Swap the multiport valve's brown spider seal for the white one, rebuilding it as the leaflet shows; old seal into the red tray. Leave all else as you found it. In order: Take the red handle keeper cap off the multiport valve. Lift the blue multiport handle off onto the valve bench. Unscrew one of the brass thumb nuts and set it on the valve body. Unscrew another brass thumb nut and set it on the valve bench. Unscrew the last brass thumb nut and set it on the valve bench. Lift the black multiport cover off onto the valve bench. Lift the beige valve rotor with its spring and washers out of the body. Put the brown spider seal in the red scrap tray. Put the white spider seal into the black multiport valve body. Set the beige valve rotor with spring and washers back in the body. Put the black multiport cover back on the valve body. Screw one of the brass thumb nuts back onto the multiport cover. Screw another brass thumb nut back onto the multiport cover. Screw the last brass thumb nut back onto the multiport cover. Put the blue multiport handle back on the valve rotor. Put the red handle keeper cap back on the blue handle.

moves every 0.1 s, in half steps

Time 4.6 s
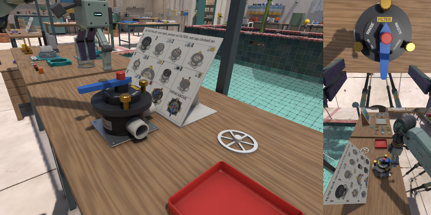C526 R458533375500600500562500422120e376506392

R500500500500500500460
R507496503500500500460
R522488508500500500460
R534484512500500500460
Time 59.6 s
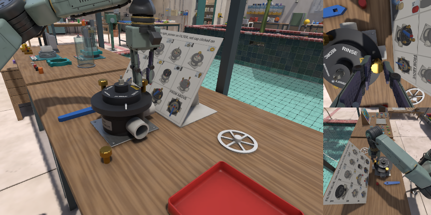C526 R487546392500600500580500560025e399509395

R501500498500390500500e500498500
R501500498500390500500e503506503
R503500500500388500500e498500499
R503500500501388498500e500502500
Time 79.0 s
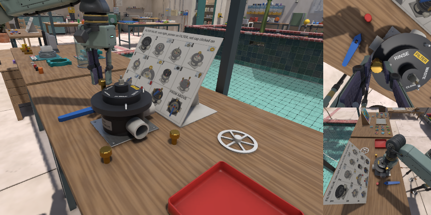C526 R456546390500600500598500482025e369509391

R500500497500390500500e501496498
R501500498500390500500e503504503
R501500498498390499500e505506504
R503500497498388499500e502502501
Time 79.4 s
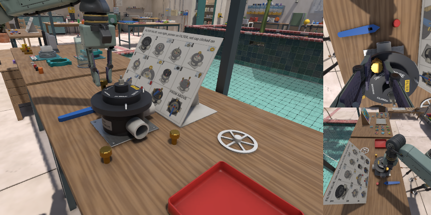C526 R456546390500600501579500561025e369509391

R503500497498390499500e502500501
R503500497500390500500e502506504
R503500497500390500500e503508505
R503500497498386499500e498494496
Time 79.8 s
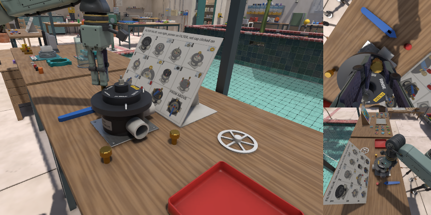C526 R456546390499600500508500600025e369510392

R503500497500388497500e497496497
R504500498501390498500e500504503
R504500498500390500500e502502501
R504500498500388500500e500498500
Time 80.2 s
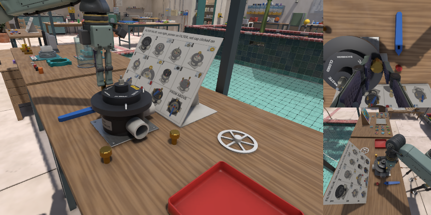C526 R456546390500600500431500572025e369509391

R503500500501388498500e500504503
R503500500501390498500e502506504
R503500500501388498500e502502501
R503500500500388500500e500500500
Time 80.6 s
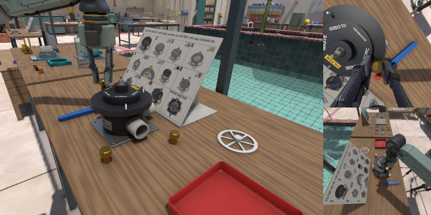C526 R456546389500600500400500497025e369509392

R503500500500390500500e503504503
R503500500500390500500e502506504
R503500500500388500500e500496497
R503500500500396500500e496488492
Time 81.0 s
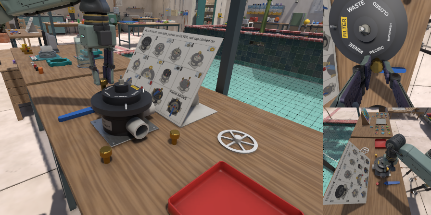C526 R456546389500600500435500424025e369509391

R502500501500436500500
R500500500500476500500
hold
hold
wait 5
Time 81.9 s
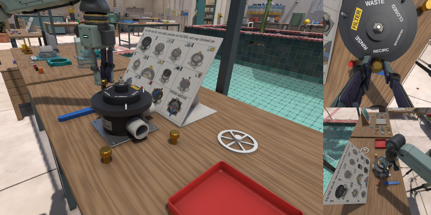C526 R456546389500600500450500413025e369507390

R500502500500546500512e508528519
R500502500500594500500
R500502500500610500500
R500500500500610500500e512530517
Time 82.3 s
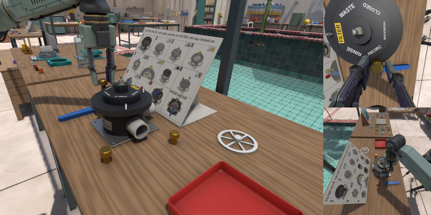C526 R456546389500600500413500451037e371515395

R500500500500612500500e503506503
R500500500500610500500e503506503
R500500500500610500500e503504503
R502500501500612500500e498496499
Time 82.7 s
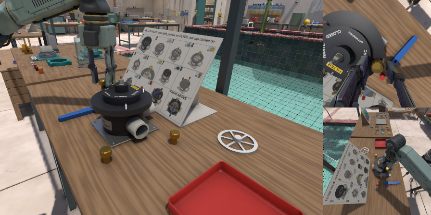C526 R456546389500600500405500532037e372517396

R500500500500610500500e498496499
R500500500500608500500e498498499
R500500500500610500500e500500500
R500500500500610500500e500502500
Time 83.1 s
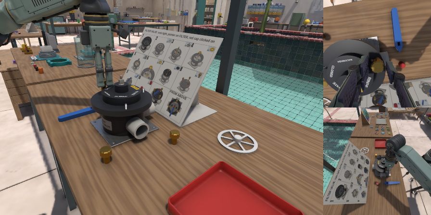C526 R456546390500600500461500592037e372517396

R500500500500610500500e500502500
R500500500500610500500e500500500
R500498500500612500500e502502501
R500500500500612500500e500500500
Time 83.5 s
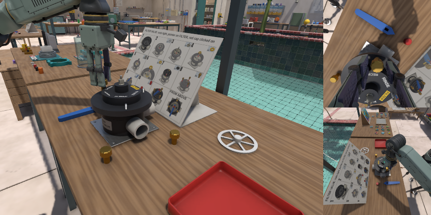C526 R456546389500600501542499591037e372517396

R500500500500610500500e497494497
R500500500500610500500e502502501
R500500500500612500500e503504503
R500500500500612500500e497496497
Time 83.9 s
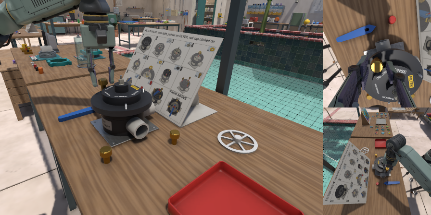C526 R456546390500600500596500530037e372517396

R500500500500610500500e502502501
R500500500500610500500e503506503
R500500500500610500500e500496497
R500500500500612500500e497490495
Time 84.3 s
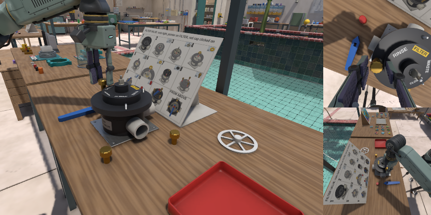C526 R456546390501600500591500458037e372517396

R500500500500610500500e503504503
R500500500500604500483
R500500500500564500500
R500500500502518501500
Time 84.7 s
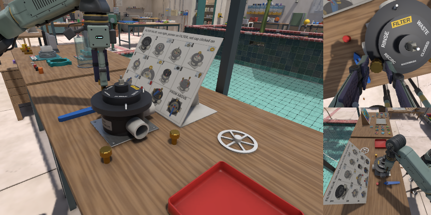C526 R456546390501600500534500406031e373521398

R500500500502460501500e492474488
R501500498500412500500
R500500500500392500500
R500500497500390500493
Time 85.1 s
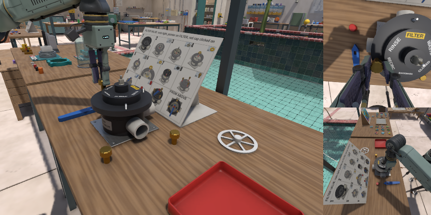C526 R456546390500600500569500427025e370514394

R500500497500388500504e488468480
R500500497500388500500e496486492
R500500497498390499500e498494496
R500500497498388499500e500498497
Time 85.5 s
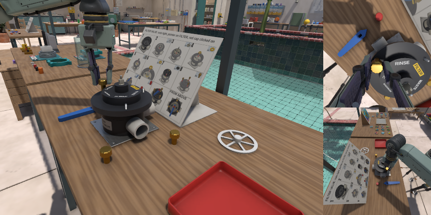C526 R456546390500600501599500513025e369509391

R501500498498388499500e502506504
R503500497498390499500e503508505
R503500497500390500500e502502501
R503500497500392500500e500500500
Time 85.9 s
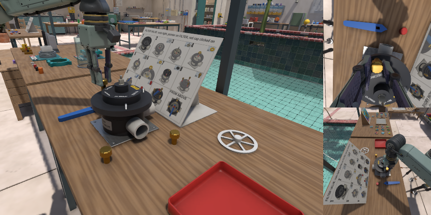C526 R456546390500600501556500583025e369509391

R503500497500388497500e500506503
R503500497500390497500e501508506
R503500497501388498500e500504503
R503500497500390500500e500500500
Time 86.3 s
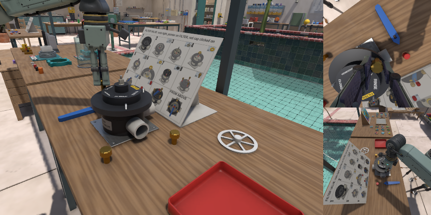C526 R456546390500600501476499597025e369510392

R504500498500390500500e501498498
R504500498501388498500e500496497
R503500500501388498500e498498499
R503500500501388498500e500504503
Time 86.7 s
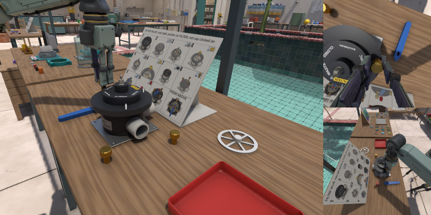C526 R456546389500600500412500548025e369509391

R503500500500388500500e502506504
R503500500500392500500e502502501
R503500500501388498500e500500500
R503500500501388498500e500504503
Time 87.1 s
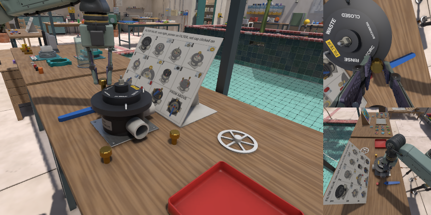C526 R456546389500600500406500466025e369509392

R503500500500390500500e498496499
R502500501501398498500e497496497
R500500500501436498500
hold
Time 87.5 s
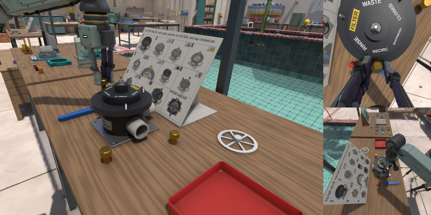C526 R456546389500600500449500414025e369508391

R500500500500496500500
hold
R500500500500508500512
R500500500500546500500e509528518
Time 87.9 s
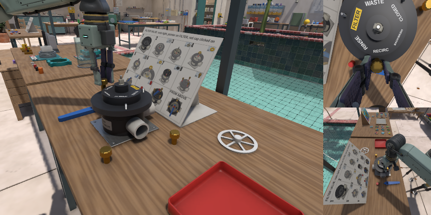C526 R456546389500600500449500414025e369508391

R500500500500588500500
R502502501500608500500
R501500498500608500500e511524514
R501500498500612500500e500498500
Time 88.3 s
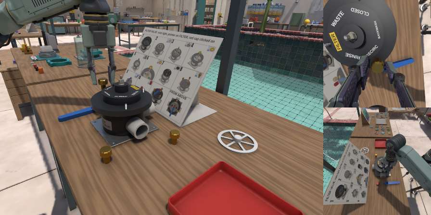C526 R456546389500600500404500471037e372517396

R500500500500610500500e500500500
R499500502500608500500e503506503
R500500500500610500500e498498499
R500500500500610500500e497490495
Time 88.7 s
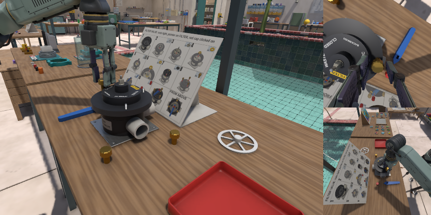C526 R456546389500600500414500551037e372517396

R500500500500612500500e502502501
R500500500500610500500e502504501
R500500500500610500500e498498499
R500500500500608500500e503504503
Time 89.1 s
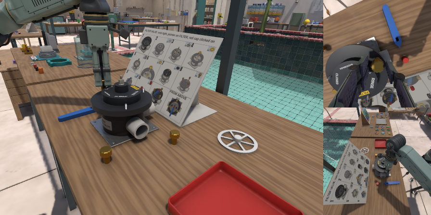C526 R456546389500600500481500598037e372517396

R500500500500608500500e502502501
R500500500500610500500e497496497
R500500500500612500500e498496499
R500500500500610500500e500500500
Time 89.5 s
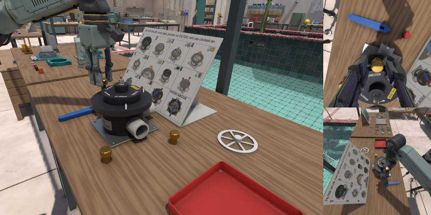C526 R456546389500600500559500581037e372517396

R500500500500610500500e500502500
R500500500500610500500e502502501
R500500500500602500483e498496499
R500500500500566500500
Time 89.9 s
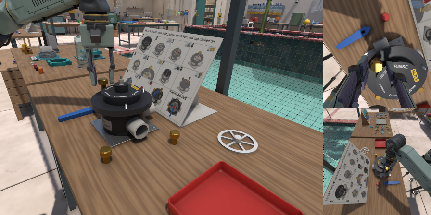C526 R456546389500600500599500513037e372517396

R500500500500520500500
R500500500500460500500
R500500500500412500500e483450471
R500500500500392500500e482448468
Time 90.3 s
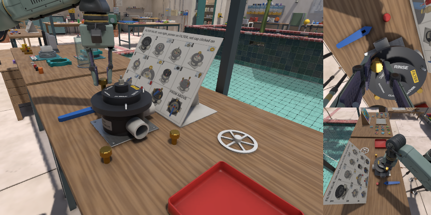C526 R456546389500600500594500534025e370512393

R500500500500390500493e493474484
R500500500500388500504e500496497
R501500498500390500500e502506504
R501500498500388500500e502500501
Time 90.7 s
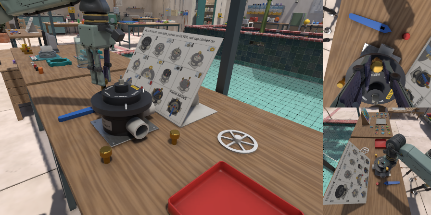C526 R456546390500600500538500592025e369509392

R501500498500388500500e498498499
R501500498500388500500e502502501
R500500497500388500500e502506504
R500500497500392500500e499502502
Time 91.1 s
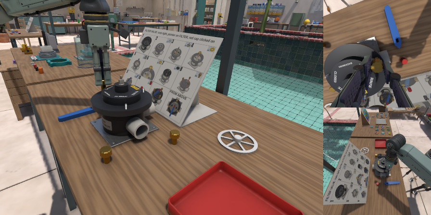C526 R456546390500600500456500590025e369509392

R501500498500390500500e500500500
R501500498500388500500e502502501
R503500497500390500500e500496497
R503500497500388500500e498492496
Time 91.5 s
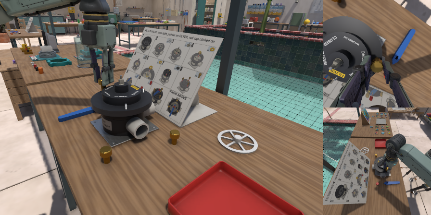C526 R456546390500600500404500528025e369509391

R501500498500390500500e500500500
R501500498500392500500e500506503
R501500498498388499500e499502502
R501498498501388498500e500500500
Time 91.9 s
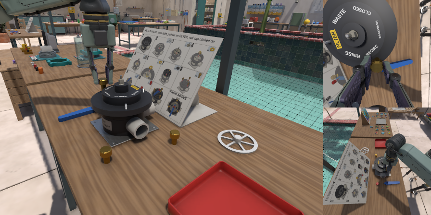C526 R456546390500600500415500447025e369509391

R501496498501396498500e500496497
R503496500498436499500
R503496500498478499500
hold
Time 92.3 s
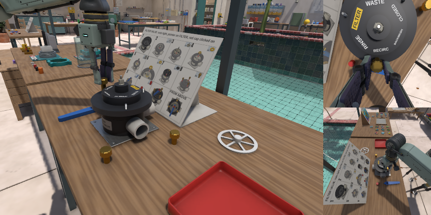C526 R456545390500600500451500413025e369508391

hold
R501478498e509508508
R500460497500504500500e511504506
R491464492500508500500e501498498
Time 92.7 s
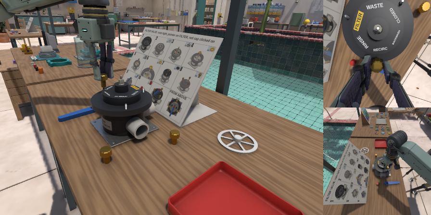C526 R456541389500600500450500413025e370508391

R477476487500510500500
R462496477500514500500
R450520470500516500500
R442544463500520500500
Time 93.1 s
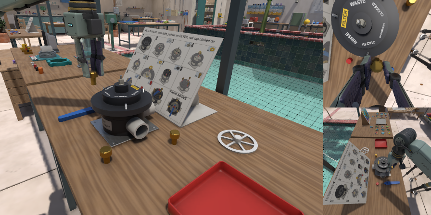C526 R448540384500600501442501419025e364510390

R438560460499522502500e434538490
R441570462499524502500e431526477
R448572468497522500500e435520473
R462570477497520500500
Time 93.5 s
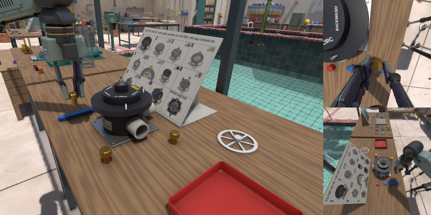C526 R436555376500600501429501430025e349517386

R475568483499518502500
R486558491500514500500
R494548495500510500500
R497536497500506500500
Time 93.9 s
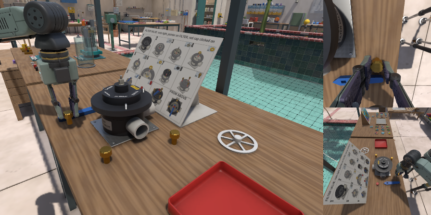C526 R432568374500600500422500438025e344525386

R500526500
hold
R500502500500500500512
R500500500
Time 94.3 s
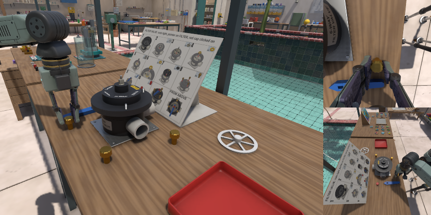C526 R432572374500600500421500439026e344526387

hold
hold
hold
hold
